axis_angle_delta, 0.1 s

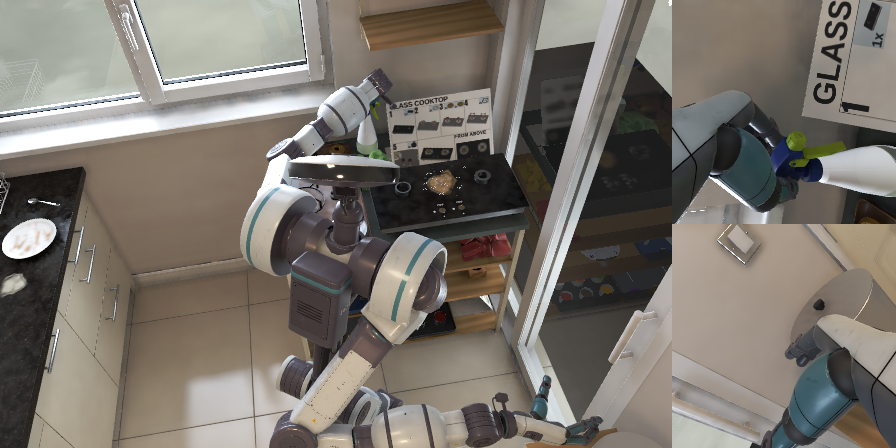R 83 -616 250, 95 -27 -17, -29 -95 -12, 119, tips 21 -14 152, 30 130 154, 6 130 155. L 950 442 240, -5 57 -82, -100 -8 0, 20, tips 22 -37 153, 30 -77 154, 5 -77 154. Base. Camera -701 -526 1660, 54 39 -74, 51 -86 -8

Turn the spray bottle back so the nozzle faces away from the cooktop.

right position: 0.0 0.0 0.0; thumb: 0.0 0.0 0.0; index: 0.0 0.0 0.0; middle: 0.0 0.0 0.0
left position: 0.0 0.0 0.3; rotation: 0.00 0.01 -1.00 0.5; gripper: 0.5; thumb: 0.2 -1.9 -0.6; index: 0.0 1.1 -0.3; middle: 0.0 0.7 -0.3
base: 0.0 0.0 0.0
